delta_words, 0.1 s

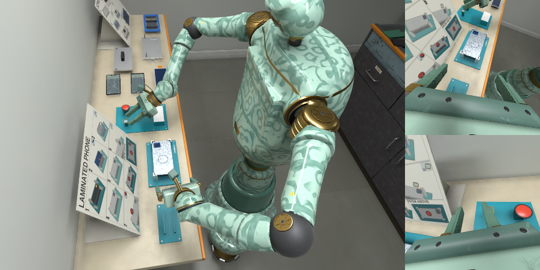R -252 948 844, -76 54 -37, -42 2 91, 42. L -33 874 481, -25 67 70, 95 1 32, 110. Base. Camera 1035, 5 78 63, 100 -7 0

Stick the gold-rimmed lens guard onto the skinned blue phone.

R left 17 down 4 away 17 tipaway 2 cw 9 tipright 2 L tipaway 0
